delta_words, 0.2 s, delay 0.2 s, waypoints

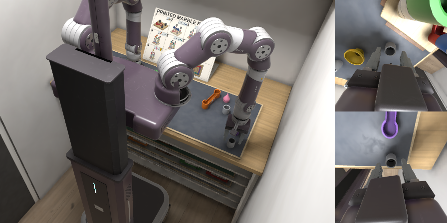R 353 1044 865, -1 100 0, 96 1 -26, 56. L -107 1044 1212, 0 100 0, -8 0 -100, 56. Base. Camera 1111, 4 72 70, 100 -6 0

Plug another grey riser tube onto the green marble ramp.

R right 0 L right 5 down 15 away 5 cw 1 B500500500
